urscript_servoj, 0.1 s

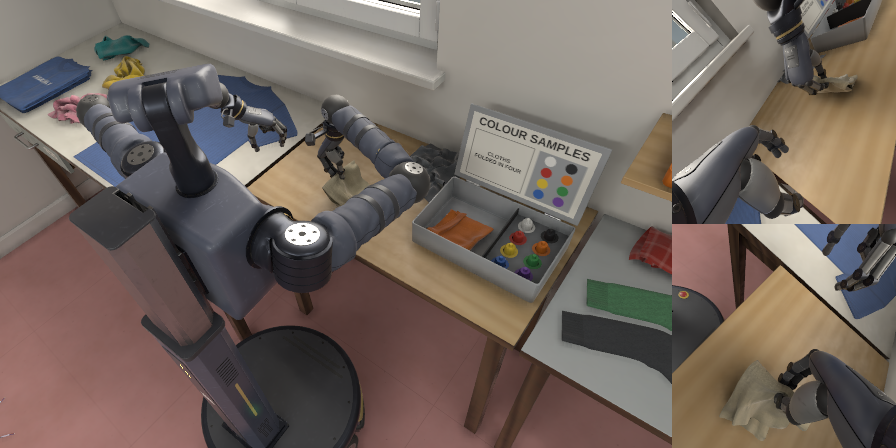R joints 77 8 -80 82 78 -88 -15, 488 41 76, -2 -47 -88, 4 88 -47, 0, tips 16 42 123, 23 56 125, 6 55 124, -11 43 56, -22 42 51. L joints 96 82 -102 125 84 -48 7, 449 279 122, 0 -1 -100, -80 60 0, 60, tips 15 -9 125, 23 -84 125, 6 -84 125, -10 -40 66, -22 -39 60. Torso joints 600. Base. Camera -259 -649 1006, 47 47 -75, 61 -79 -11
servoj([1.3397, 0.1326, -1.3942, 1.4303, 1.3640, -1.5301, -0.2592]) # right
rq_move(255) # right
set_thumb([0.016, 0.042, 0.123]) # right
set_index([0.023, 0.056, 0.125]) # right
set_middle([0.006, 0.055, 0.124]) # right
set_ring([-0.011, 0.043, 0.056]) # right
set_little([-0.022, 0.042, 0.051]) # right
servoj([1.6803, 1.4349, -1.7728, 2.1777, 1.4580, -0.8391, 0.1306]) # left
rq_move(96) # left
set_thumb([0.015, -0.009, 0.125]) # left
set_index([0.023, -0.084, 0.125]) # left
set_middle([0.006, -0.084, 0.125]) # left
set_ring([-0.010, -0.040, 0.066]) # left
set_little([-0.022, -0.039, 0.060]) # left
set_torso([0.600])
set_base([0.000, 0.000, 0.0000])

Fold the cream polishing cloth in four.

servoj([1.3221, 0.1153, -1.3980, 1.4109, 1.3482, -1.5033, -0.2630]) # right
set_thumb([0.018, 0.057, 0.116]) # right
set_index([0.022, 0.049, 0.122]) # right
set_middle([0.006, 0.050, 0.121]) # right
set_little([-0.021, 0.042, 0.051]) # right
rq_move(95) # left
set_thumb([0.015, -0.010, 0.125]) # left
set_little([-0.021, -0.039, 0.059]) # left
set_base([0.000, 0.000, -0.0005])
